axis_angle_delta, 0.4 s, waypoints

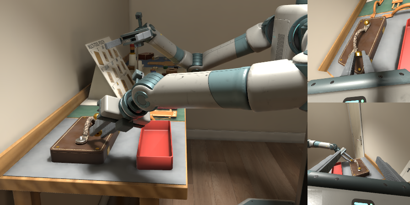R 711 -15 282, 24 97 -7, 93 -25 -26, 128. L 699 390 70, 64 -48 -60, -75 -54 -37, 23. Base. Camera 456 1162 398, 11 -95 -29, -99 -11 0

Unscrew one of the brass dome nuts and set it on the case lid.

right position: 0.0 0.0 0.0; rotation: 0.76 -0.65 0.05 0.1
left position: 0.0 0.1 -0.2; rotation: -0.99 0.12 -0.01 26.4; gripper: 0.0
base: 0.0 0.0 0.0
